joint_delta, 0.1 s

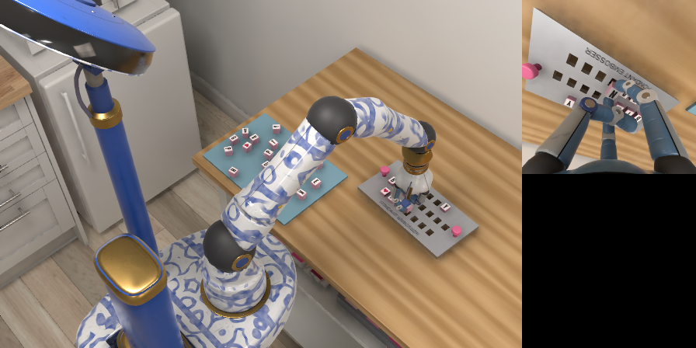R joints 11 41 2 94 -4 43 -95, 560 -94 58, 3 -3 -100, 5 100 -2, 29, tips 0 29 102, 17 9 151, -17 9 151. Torso joints 581. Base. Camera -415 -717 1513, 40 50 -76, 75 -66 -5

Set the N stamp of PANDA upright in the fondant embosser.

R502505501504500489497485t500499499i492499498m508499498 B500500500
